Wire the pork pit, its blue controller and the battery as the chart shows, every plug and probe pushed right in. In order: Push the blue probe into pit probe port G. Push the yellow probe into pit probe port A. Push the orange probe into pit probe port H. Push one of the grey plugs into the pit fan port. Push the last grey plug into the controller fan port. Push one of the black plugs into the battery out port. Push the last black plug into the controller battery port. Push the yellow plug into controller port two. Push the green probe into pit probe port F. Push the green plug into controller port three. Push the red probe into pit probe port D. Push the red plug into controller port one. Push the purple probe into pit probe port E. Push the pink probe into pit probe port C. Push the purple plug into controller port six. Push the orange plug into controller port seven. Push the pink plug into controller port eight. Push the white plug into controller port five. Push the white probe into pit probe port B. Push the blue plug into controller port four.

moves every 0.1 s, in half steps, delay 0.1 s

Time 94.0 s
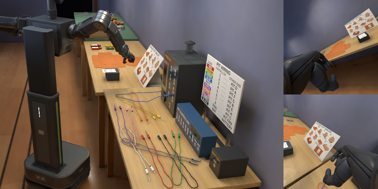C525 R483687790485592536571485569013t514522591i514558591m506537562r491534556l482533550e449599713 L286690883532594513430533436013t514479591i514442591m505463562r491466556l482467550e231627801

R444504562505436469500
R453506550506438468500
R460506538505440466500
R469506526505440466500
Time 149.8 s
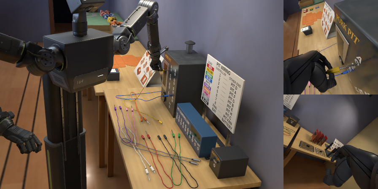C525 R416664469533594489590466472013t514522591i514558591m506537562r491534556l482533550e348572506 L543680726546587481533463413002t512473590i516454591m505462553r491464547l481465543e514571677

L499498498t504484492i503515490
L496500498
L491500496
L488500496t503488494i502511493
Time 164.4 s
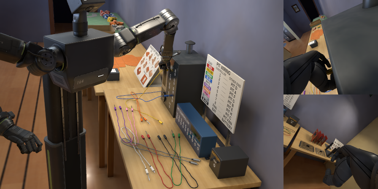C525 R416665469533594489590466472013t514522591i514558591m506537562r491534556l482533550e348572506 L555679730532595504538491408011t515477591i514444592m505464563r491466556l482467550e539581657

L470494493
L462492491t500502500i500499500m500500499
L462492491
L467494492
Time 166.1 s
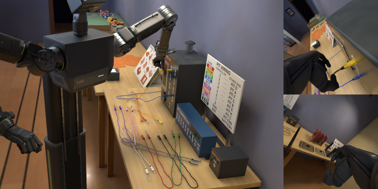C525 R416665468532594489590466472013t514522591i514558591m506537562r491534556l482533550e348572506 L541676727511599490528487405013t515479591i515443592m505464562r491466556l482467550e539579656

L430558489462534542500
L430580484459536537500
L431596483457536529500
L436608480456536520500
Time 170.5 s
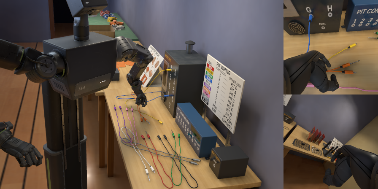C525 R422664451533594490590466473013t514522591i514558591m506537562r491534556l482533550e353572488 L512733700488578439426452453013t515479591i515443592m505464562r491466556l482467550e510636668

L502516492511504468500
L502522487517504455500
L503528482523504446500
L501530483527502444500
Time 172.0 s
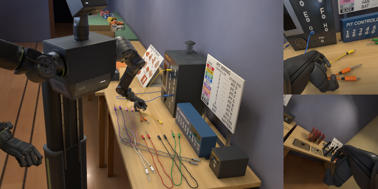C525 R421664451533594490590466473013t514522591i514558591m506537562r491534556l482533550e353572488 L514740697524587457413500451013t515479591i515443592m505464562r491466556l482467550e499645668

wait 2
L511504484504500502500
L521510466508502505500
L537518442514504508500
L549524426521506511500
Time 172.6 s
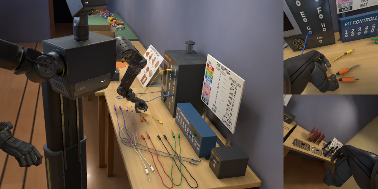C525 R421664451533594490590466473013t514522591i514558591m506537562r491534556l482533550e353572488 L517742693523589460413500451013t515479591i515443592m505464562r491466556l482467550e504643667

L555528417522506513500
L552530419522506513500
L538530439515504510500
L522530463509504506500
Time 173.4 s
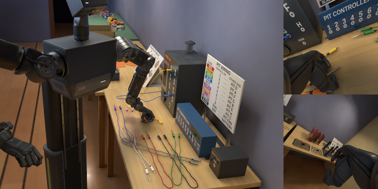C525 R421664451533594490590466473013t514522591i514558591m506537562r491534556l482533550e353572488 L525751680514595471411500455013t515479591i515443592m505464562r491466556l482467550e512642664

L484502528493500497500
L484500531492500495500
L482500532486500492500
L482500532479498489500
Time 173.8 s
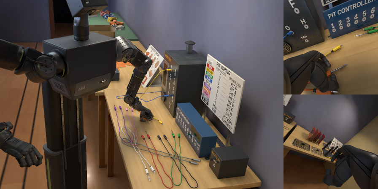C525 R422664451533594490590466473013t514522591i514558591m506537562r491534556l482533550e353572488 L523751685517593467411500455013t515479591i515443592m505464562r491466556l482467550e508645665

L484500528477498488500
L487500522479500489500t499500500
L491500512486500492500m501500500
L496500505
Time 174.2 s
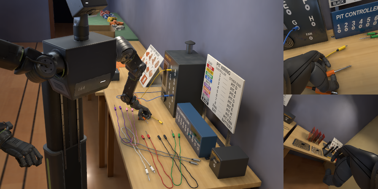C525 R421664451533594490590466473013t514522591i514558591m506537562r491534556l482533550e353572488 L521751689522587456411500455013t514479591i515443592m505464562r491466556l482467550e499651663

hold
hold
Lm500500501
hold
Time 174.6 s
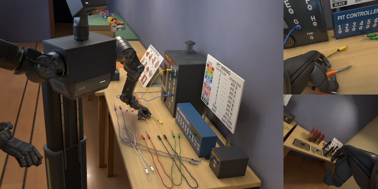C525 R421664451533594490590466473013t514522591i514558591m506537562r491534556l482533550e353572488 L521751689523586455411500455013t514479591i515443592m506464562r491466556l482467550e499652663

Lr501500500
Lm499500500
hold
Lt499499499
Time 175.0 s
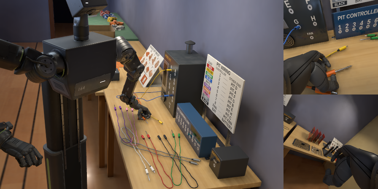C525 R421664451533594490590466473013t514522591i514558591m506537562r491534556l482533550e353572488 L521751689523587455411500455014t514479591i515443592m505463563r492466556l483467550e499652663

hold
L492500495
L482500490
L473500486
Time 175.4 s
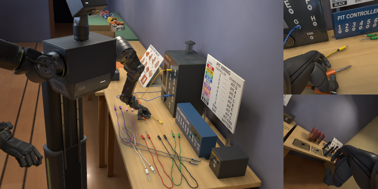C525 R421664451533594490590466473013t514522591i514558591m506537562r491534556l482533550e353572488 L520751688523587455411500455013t514478590i515443592m505463562r492466556l483467550e499651663

L466500483t500500501
L472502484
Lm501500502
hold
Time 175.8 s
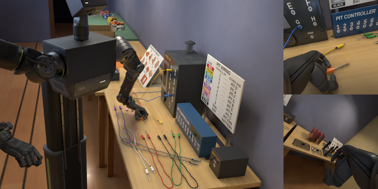C525 R421665451533594490590466473013t514522591i514558591m506537562r491534556l482533550e353572488 L515750686523587456411500454013t514478591i515443592m505464561r492466556l483467550e498650664

Lr499500500
Lm500499503
hold
L501502497r500501500
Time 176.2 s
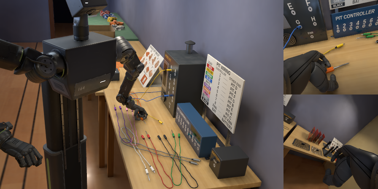C525 R421665451533594490590466473013t514522591i514558591m506537562r491534556l482533550e353572488 L515750686523587456411500455013t514478591i515443592m506463562r491466556l482467550e498650664

L501496497
L500486500
L496474509m499500502
L493464523m499501500r500499500
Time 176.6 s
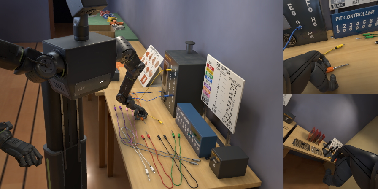C525 R421664451533594490590466473013t514522591i514558591m506537562r491534556l482533550e353572488 L515749686523587455411500454013t514478591i515443592m505463564r492467556l482467550e500649665

L486460539m500501499
L483460550m500500498
L482466548
L487474541
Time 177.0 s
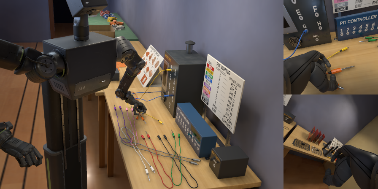C525 R421664451533594490590466473013t514522591i514558591m506537562r491534556l482533550e353572488 L512742693523587455411500455013t514478591i515443592m505463562r492466556l482467550e499646667

L491486524
hold
hold
hold
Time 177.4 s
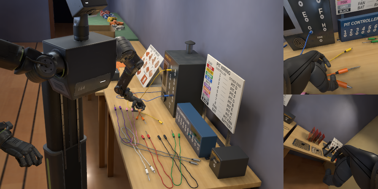C525 R421664451533594490590466473013t514522591i514558591m506537562r491534556l482533550e353572488 L511740697523586455411500455013t514478591i515443592m505463562r492466556l482467550e497645668

L503500498
L512506486500506500500
L525516471500512500500
L539528453500520500500
L546536444502522499500
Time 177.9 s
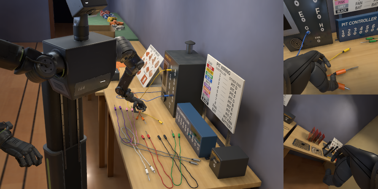C525 R421664451533594490590466473013t514522591i514558591m506537562r491534556l482533550e353572488 L514743693520586454409500459013t514478591i515443592m505463562r492466556l482467550e499646667

L537538454502518499500
L523536469500512500500
L507530489
L499524503
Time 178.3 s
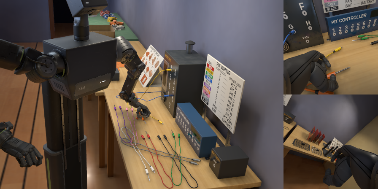C525 R422664451533594490590466473013t514522591i514558591m506537562r491534556l482533550e353572488 L519749687517586453405500467013t514478591i515443592m505463562r492466556l482467550e499651664

L492516514
L489510521
L490506518
L493506511
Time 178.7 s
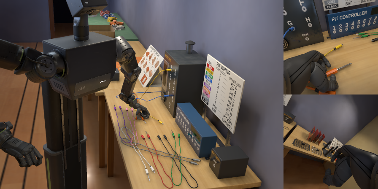C525 R421664451533594490590466473013t514522591i514558591m506537562r491534556l482533550e353572488 L517751689516586452405500468013t514478591i515443592m505463562r492466556l482467550e493656661

hold
hold
Lt500501500
hold
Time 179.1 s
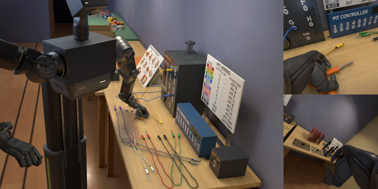C525 R421665451533594490590466473013t514522591i514558591m506537562r491534556l482533550e353572488 L517751690516586453405500468013t514478591i515443592m505463562r492466556l482467550e491657660

hold
Lt500501500
Lr500501500
L498500501i499499500
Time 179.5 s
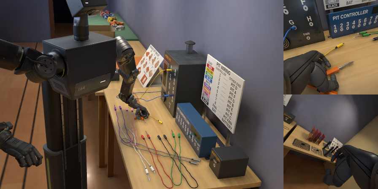C525 R421664451533594490590466473013t514522591i514558591m506537562r491534556l482533550e353572488 L517751690516586453405500468013t514479590i515443591m505463562r492466556l482467550e491657660

L499500503
L499500505
hold
hold
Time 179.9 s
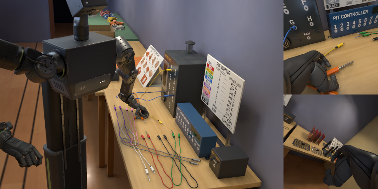C525 R421664451533594490590466473013t514522591i514558591m506537562r491534556l482533550e353572488 L517751691516586453405500468014t514479590i514442591m505463562r492467556l482467550e489658660

L501502502r500499500
hold
hold
hold
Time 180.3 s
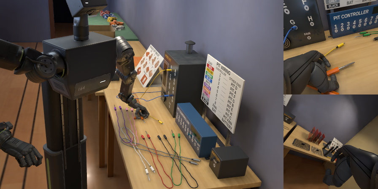C525 R421665451533594490590466473013t514522591i514558591m506537562r491534556l482533550e353572488 L517751691516586453405500468014t515479590i514442591m505463562r492466556l482467550e488659659

Lt499499500
Lt499497500i500502500
L500500500t500495500i501505500
hold
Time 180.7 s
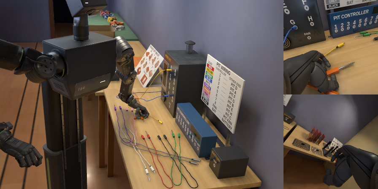C525 R421665451533594490590466473013t514522591i514558591m506537562r491534556l482533550e353572488 L516751691516586453405500467011t515477590i514444591m505463562r492466556l482467550e488659659

Li501505500
Lt499501500i500505500
Lt499503500
Li500505500
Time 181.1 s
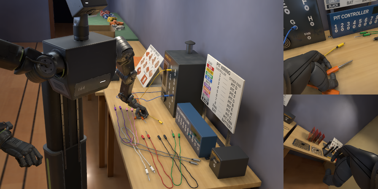C525 R421664451533594490590466473013t514522591i514558591m506537562r491534556l482533550e353572488 L516751691516586453405500468007t515476590i515450591m505463562r492466556l482467550e488659659

Li501505500
Li501505500
Li501505500
Lt500499500i500501499
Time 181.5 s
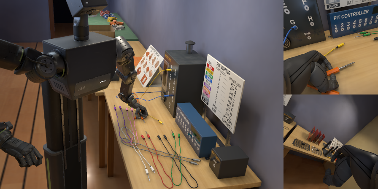C525 R421664451533594490590466473013t514522591i514558591m506537562r491534556l482533550e353572488 L517751691516586453405500468006t514478590i516455592m505463562r492466556l482467550e488659659

Lt500495499i500503498m500500499r500500499l500500499
Lt500494498i500504497m500500497r500500497l500500498
Lt500496499
Lt500498499i501504499m500500497l500500498
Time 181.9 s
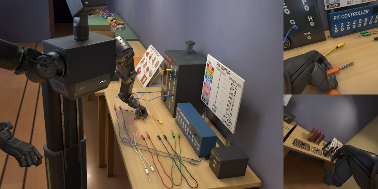C525 R421664451533594490590466473013t514522591i514558591m506537562r491534556l482533550e353572488 L516751691516586453405500468004t515475590i516454592m505463560r492466553l482467548e488659659

Lt500498499m500500497r500500498l500500498
hold
L502498499t500495498i501507496r500499498l500499499
L502494499t500492497i501510495m500500498r500499498l500499498
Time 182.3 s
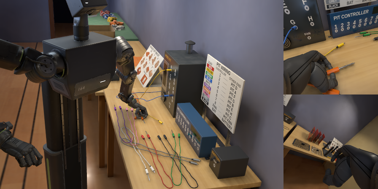C525 R421664451533594490590466473013t514522591i514558591m506537562r491534556l482533550e353572488 L516751691516586453405500468004t515475591i516454593m505463557r492466551l482467546e489659659

L502488499i502510494m500500498r500500498
L500482500t501491496m500500498r500500498l500499498
L500480500i500510494m500500498r500499498
L502480499t502490496m500499498l500499498
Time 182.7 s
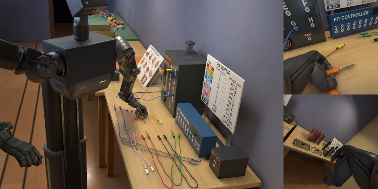C525 R421664451533594490590466473013t514522591i514558591m506537562r491534556l482533550e353572488 L516749691517587453405500467003t514474591i516455592m505463554r492465549l482465544e493655662

L501486497t501491496r500499499
Lr499499499
L500496500
hold
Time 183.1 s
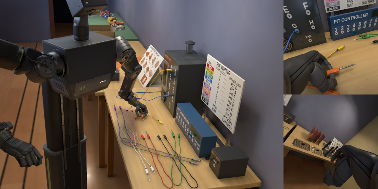C525 R421664451533594490590466473013t514522591i514558591m506537562r491534556l482533550e353572488 L517747691517586453405500468003t514474591i516455593m505462553r491464547l482465543e495652664

hold
hold
L500494500500496500500
L500484500498490501500
L500468500495478503500
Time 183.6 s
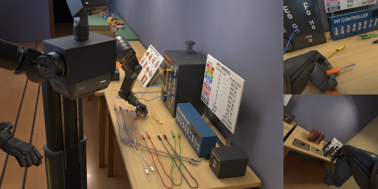C525 R421664451533594490590466473013t514522591i514558591m506537562r491534556l482533550e353572488 L516746691517586453406500466003t514474591i516455593m505462553r491464547l481465543e496651665

L499456498491466505500
L501444497490456506500t502490496
L503438498487450506500t502489494i503512492
L508436498488444507500t502487494i503514491
